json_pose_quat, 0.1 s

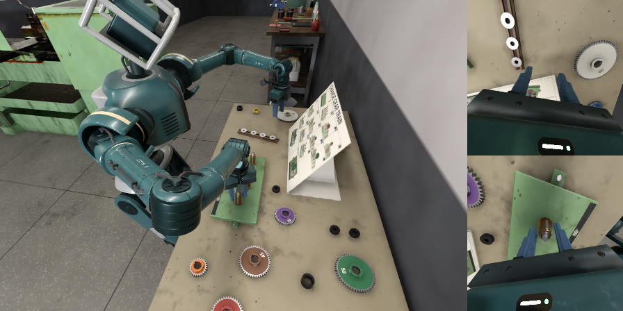R 357 -122 51, 0 0 -100, -86 -51 0, 35. L 461 361 112, 1 0 -100, 46 89 0, 50. Base. Camera 464 -624 687, -17 73 -66, 98 20 -3
{"right": {"position": [0.357, -0.122, 0.051], "rotation": [0.000, 0.869, -0.495, -0.001], "gripper": 0.035}, "left": {"position": [0.461, 0.361, 0.112], "rotation": [0.003, 0.238, 0.971, 0.000], "gripper": 0.050}, "base": [0.000, 0.000, 0.000]}

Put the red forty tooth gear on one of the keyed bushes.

{"right": {"position": [0.357, -0.122, 0.052], "rotation": [0.000, 0.869, -0.495, 0.000], "gripper": 0.050}}
